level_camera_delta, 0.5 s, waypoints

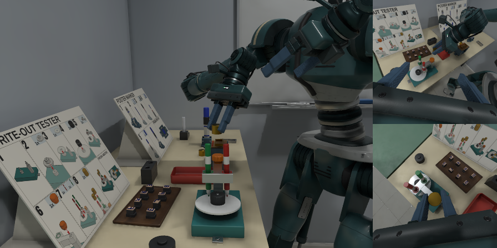R 76 183 832, -41 82 -40, -72 -2 70, 27. L 211 32 684, -54 61 59, 77 6 64, 110. Base. Camera 402, -1 20 98, 100 3 0

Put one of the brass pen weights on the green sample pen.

R527492472500484500473 L500500500 B500500500
